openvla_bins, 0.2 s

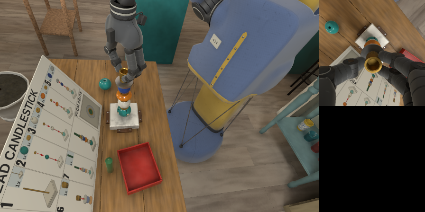R -111 -111 570, -15 60 79, 76 58 -30, 21, tips 0 -23 176, 15 21 178, -15 21 178. Camera 663, 16 -60 -79

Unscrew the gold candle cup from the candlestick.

128 129 127 139 83 69 10 128 128 128 128 128 128 128 128 128
